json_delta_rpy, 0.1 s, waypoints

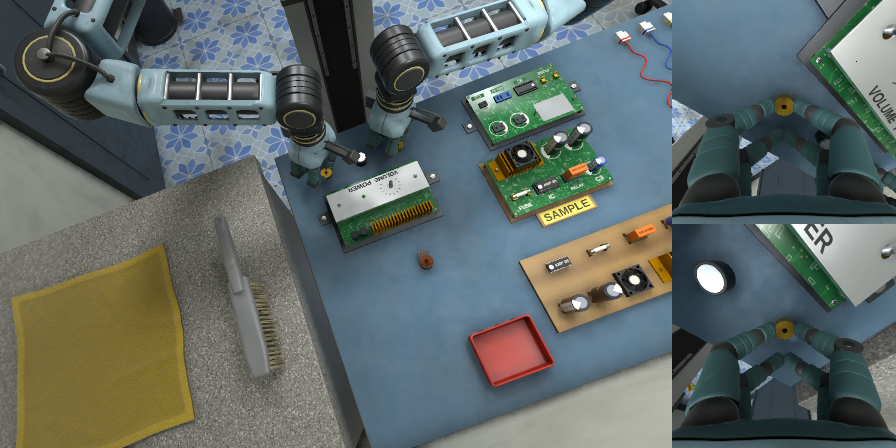R 369 -101 18, -5 -6 -100, 78 -63 0, 15, tips 18 -15 131, 19 17 130, -19 6 127, -19 -6 127. L 348 46 17, -5 -7 -100, 78 -63 0, 15, tips 18 16 130, 19 -16 130, -19 -6 127, -19 6 127. Base. Camera 731 -40 660, -35 -7 -93, 19 97 -14

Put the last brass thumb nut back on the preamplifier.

{"right": {"position": {"x": 0.0, "y": 0.0, "z": 15.0}, "rotation": {"roll": 0.0, "pitch": 0.4, "yaw": 0.0}, "grip": 0.00, "thumb": {"thumb_x": 0.0, "thumb_y": 9.3, "thumb_z": -3.8}, "index": {"index_x": 0.0, "index_y": -16.5, "index_z": -5.9}, "middle": {"middle_x": 0.0, "middle_y": -4.0, "middle_z": -1.0}, "ring": {"ring_x": 0.0, "ring_y": 4.3, "ring_z": -2.1}}, "left": {"position": {"x": 0.0, "y": 0.0, "z": 15.0}, "grip": 0.01, "thumb": {"thumb_x": 0.0, "thumb_y": -9.7, "thumb_z": -3.8}, "index": {"index_x": 0.0, "index_y": 15.9, "index_z": -6.0}, "middle": {"middle_x": 0.0, "middle_y": 6.2, "middle_z": -2.8}, "ring": {"ring_x": 0.0, "ring_y": -6.0, "ring_z": -2.9}}, "base": {"forward": 0.0, "left": -0.1, "turn_left": 0.0}}
